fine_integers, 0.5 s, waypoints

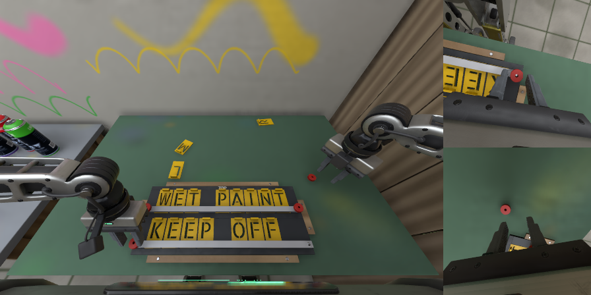R 352 -333 89, 0 0 -100, -86 -51 0, 37. L 180 230 55, -34 0 -94, 0 100 0, 35. Base. Head 0 50. Camera 117 0 493, 65 0 -76, 0 -100 0
35188,-33345,8938,27290,-15539,-27,3662,18050,22994,5477,38,-27947,14,3471,0,0,0,-15,8682

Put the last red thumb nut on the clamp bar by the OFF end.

35175,-33356,8941,27292,-15540,-24,3662,17976,23037,7953,38,-27937,4,3471,14,0,0,-15,8677
